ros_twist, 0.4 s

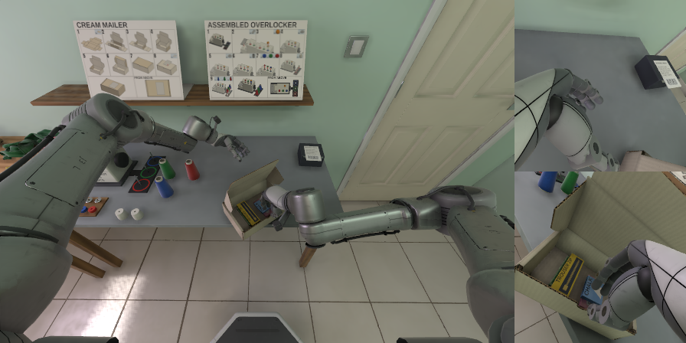R 497 -46 869, 9 5 -99, 84 54 10, 21, tips 16 33 133, 25 70 136, 6 70 136, -12 71 131. L 762 65 909, -42 -70 -57, -89 20 41, 84, tips 10 -1 134, 25 -101 135, 6 -101 135, -11 -101 132. Base. Head 0 46. Camera 137 -1 1449, 69 0 -72, 0 -100 0

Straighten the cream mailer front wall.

right_twist: {linear: {x: 0.006, y: -0.005, z: -0.118}, angular: {x: -0.16, y: 0.27, z: 0.10}}
right_gripper: {position: 0.019}
right_thumb: {thumb_x: 0.001, thumb_y: 0.006, thumb_z: 0.003}
right_index: {index_x: 0.000, index_y: -0.012, index_z: 0.000}
right_middle: {middle_x: 0.000, middle_y: -0.010, middle_z: -0.001}
right_ring: {ring_x: 0.000, ring_y: -0.008, ring_z: 0.000}
left_twist: {linear: {x: 0.004, y: 0.003, z: 0.001}, angular: {x: 0.00, y: -0.01, z: -0.01}}
left_gripper: {position: 0.084}
left_thumb: {thumb_x: 0.000, thumb_y: 0.000, thumb_z: 0.000}
left_index: {index_x: 0.000, index_y: 0.000, index_z: 0.000}
left_middle: {middle_x: 0.000, middle_y: 0.000, middle_z: 0.000}
left_ring: {ring_x: 0.000, ring_y: 0.000, ring_z: 0.000}
cmd_vel: {linear: {x: 0.000, y: 0.000}, angular: {z: 0.000}}
head: {pan: 0.00, tilt: 0.00}
